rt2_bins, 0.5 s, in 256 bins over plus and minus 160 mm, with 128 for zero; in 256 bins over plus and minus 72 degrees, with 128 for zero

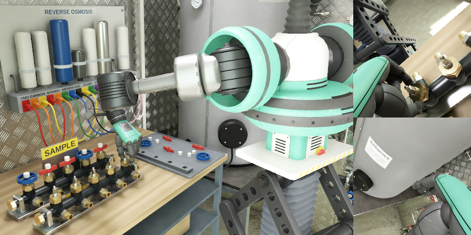R 264 -356 486, -1 0 -100, 88 -48 -1, 96, tips 15 -12 123, 21 106 124, 4 106 125, -13 107 122, -28 104 102. L 433 282 82, 0 0 -100, 98 20 0, 13, tips 16 -27 124, 15 -64 125, 6 -45 62, -10 -42 56, -22 -41 51. Base. Camera -505 753 597, 77 -56 -32, -58 -81 1

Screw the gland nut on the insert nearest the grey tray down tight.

0 128 128 128 128 128 128 0 128 128 128 128 128 128 128 128 128 128 128 128 128 128 128 127 128 128 128 128 100 255 128 128 128 128 128 128 128 128 128 128 128 128 128 128 128 128 128 128
